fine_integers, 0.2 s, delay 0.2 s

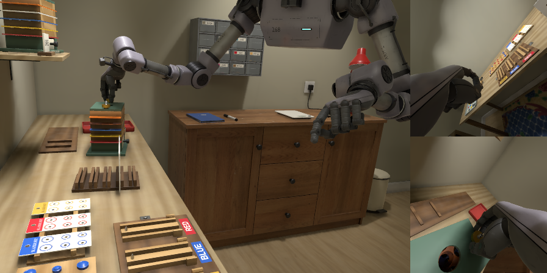R 503 -537 193, 0 0 -100, -6 -100 0, 27, tips 15 25 124, 22 65 125, 5 67 126, -11 40 66, -27 38 59. L 473 387 220, 43 30 -85, -90 25 -36, 0, tips 32 -78 94, 26 -110 121, 5 -40 64, -11 -38 59, -27 -36 54. Base. Camera 1122 654 396, -68 -69 -26, -72 69 5
50302,-53675,19281,31393,-930,47,2663,1542,2462,12410,2208,6499,12481,500,6750,12589,-1129,3988,6606,-2705,3762,5946,47261,38718,22019,-16446,20067,-554,0,3237,-7822,9403,2646,-11012,12117,500,-4012,6420,-1124,-3767,5894,-2680,-3598,5437,0,0,0

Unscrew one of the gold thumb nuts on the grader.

50213,-53596,19130,31257,3554,-59,513,1649,4494,11904,2117,5692,12285,500,5704,12119,-1132,3993,6187,-2707,3763,5525,47175,38748,21988,-16449,20082,-558,0,3233,-7816,9400,2667,-10961,12096,500,-3993,6500,-1084,-3773,5885,-2694,-3597,5429,-17,-12,-1
